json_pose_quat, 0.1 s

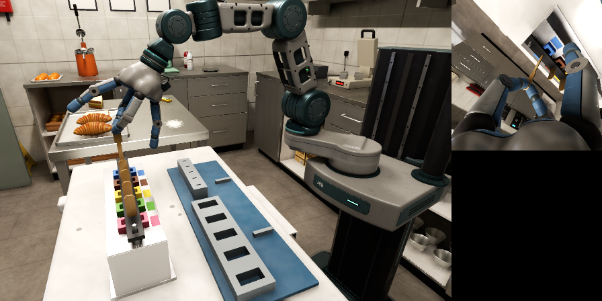R 677 -222 1087, 57 -8 -82, 14 99 0, 0, tips 0 -7 156, 97 0 156, 0 9 157, -97 0 155. Base. Camera 776 420 1297, -48 -77 -41, -85 53 0
{"arm": {"position": [0.677, -0.222, 1.087], "rotation": [0.301, 0.069, 0.951, -0.022], "gripper": 0.000, "thumb": [0.000, -0.007, 0.156], "index": [0.097, 0.000, 0.156], "middle": [0.000, 0.009, 0.157], "ring": [-0.097, 0.000, 0.155]}, "base": [0.000, 0.000, 0.000]}

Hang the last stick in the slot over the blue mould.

{"arm": {"position": [0.678, -0.222, 1.085], "thumb": [0.000, 0.001, 0.152], "middle": [0.000, -0.005, 0.148]}}
